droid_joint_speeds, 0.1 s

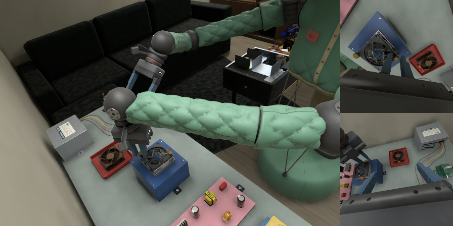R joints 73 31 -58 99 -133 73 37, 950 -53 227, 71 28 -64, 37 -93 0, 108. L joints 91 23 -84 61 -93 95 95, 1011 146 134, 0 0 -100, 84 -55 0, 22. Torso joints 547. Camera 991 620 670, -16 -74 -65, -93 34 -15

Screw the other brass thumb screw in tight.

[0.00, 0.00, 0.00, 0.00, 0.00, 0.00, 0.00, 0.02, -0.01, 0.01, 0.03, 0.02, -0.02, 0.02, 2.08, 0.80, 0.000]
